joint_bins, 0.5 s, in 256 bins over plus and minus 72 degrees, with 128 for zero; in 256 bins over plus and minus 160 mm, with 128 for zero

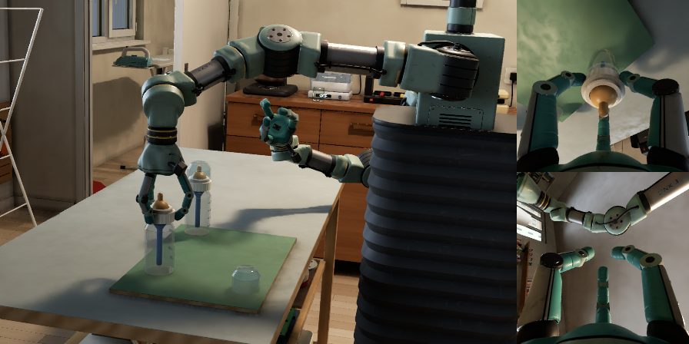R joints 23 8 -29 93 -62 62 53, 447 79 305, 1 84 54, -35 -50 79, 30, tips 0 -23 146, 20 11 146, -20 12 146. L joints 97 4 125 53 -96 -79 -133, 594 451 136, 0 0 -100, 28 96 0, 53, tips 0 35 146, 28 -19 145, -31 -16 145. Torso joints 416. Camera 116 1749 565, 20 -95 -23, -97 -22 5

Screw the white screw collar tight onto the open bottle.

128 128 128 129 128 128 128 54 128 128 128 128 128 128 128 128 128 130 127 127 131 129 128 132 69 128 128 128 128 128 128 128 128 128 128
